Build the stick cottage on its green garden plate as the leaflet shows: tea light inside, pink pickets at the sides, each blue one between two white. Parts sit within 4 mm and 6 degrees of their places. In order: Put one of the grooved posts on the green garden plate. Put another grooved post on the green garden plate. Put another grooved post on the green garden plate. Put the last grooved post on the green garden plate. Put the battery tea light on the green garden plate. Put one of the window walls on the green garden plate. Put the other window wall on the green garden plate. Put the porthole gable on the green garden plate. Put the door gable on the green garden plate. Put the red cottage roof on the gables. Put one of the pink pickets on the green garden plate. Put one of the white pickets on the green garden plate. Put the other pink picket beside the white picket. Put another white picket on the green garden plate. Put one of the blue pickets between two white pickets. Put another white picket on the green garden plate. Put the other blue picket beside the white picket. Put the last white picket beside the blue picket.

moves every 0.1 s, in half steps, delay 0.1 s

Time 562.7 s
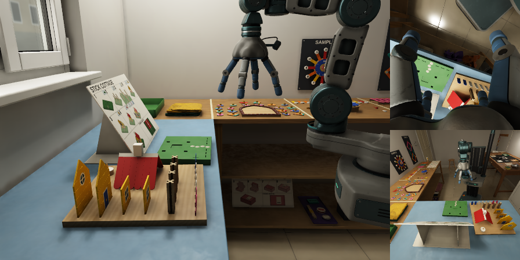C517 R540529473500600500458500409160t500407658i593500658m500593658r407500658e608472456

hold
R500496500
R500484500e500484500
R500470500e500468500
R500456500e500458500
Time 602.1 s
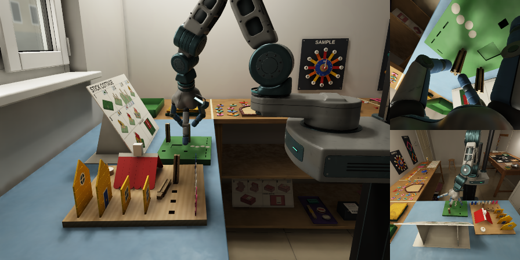C517 R490564507501591541400498506024t500478657i621500641m500522657r378500640e524448459

R495462448494498500500i502500498
R496474429493498502500r499500499
R496484414490498502500
R494486404489498501500
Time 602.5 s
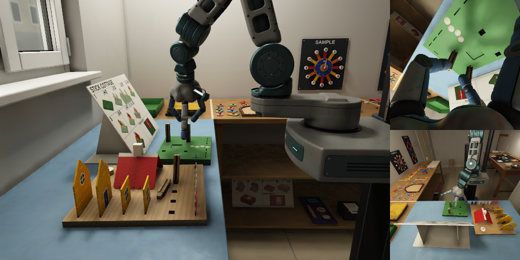C517 R489557495499593537400497505028t500476657i624500638m500523657r377500639e531444451

R494488401489498501500
R494492401487498502500
R494494401487498502500
R493494400487498502500
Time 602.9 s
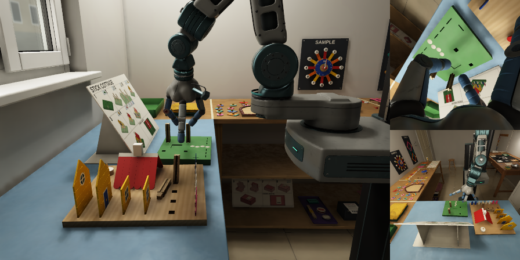C517 R487555474497596529400496504028t500476657i624500638m500523657r376500639e537443442

R494496398487496502500
R495502400487496502500
R494510401489498501500
R493518403492498501500
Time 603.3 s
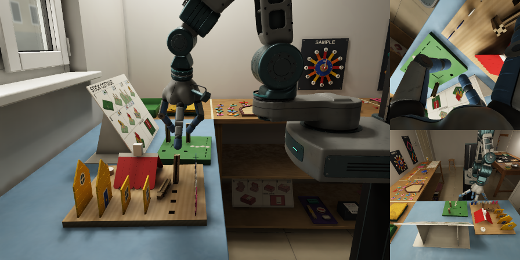C517 R486555452495598521400494502028t500476657i624500638m500523657r376500639e541442434

R493522408492498501500
R495522415492498501500
R496518435493498502500
R497514458
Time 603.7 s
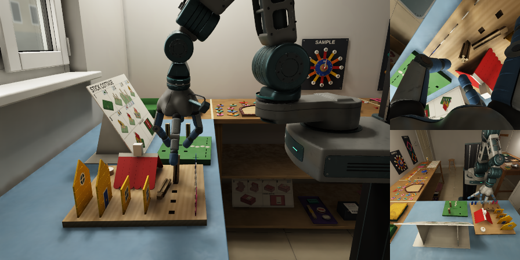C517 R484559434494598516400494501028t500476657i624500638m500523657r376500639e537443427

R500508479
hold
hold
hold
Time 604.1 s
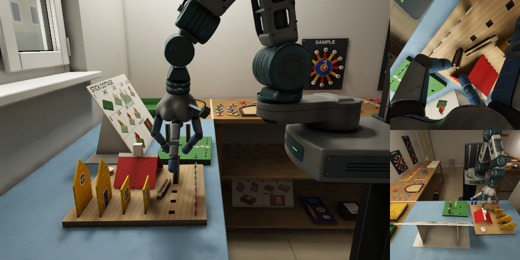C517 R484561428494599515400493501028t500476657i624500638m500523657r376500639e536443424

hold
R499512501
R499524501
R500530500
